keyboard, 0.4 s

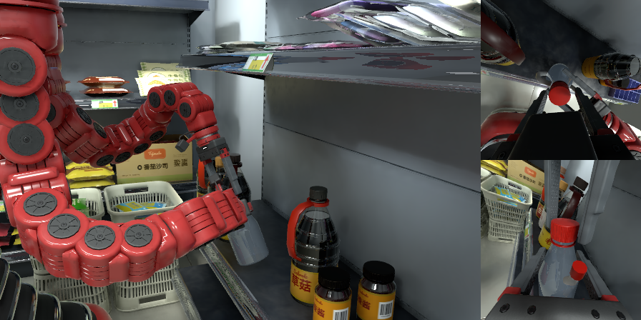R -5 388 1001, 9 38 92, 93 -36 6, 62. L -27 329 1005, 37 91 -20, 64 -40 -65, 56. Camera 532, 0 24 97, 100 -1 0

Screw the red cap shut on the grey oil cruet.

R> x10 L> d1 f2 k17 q40 j9
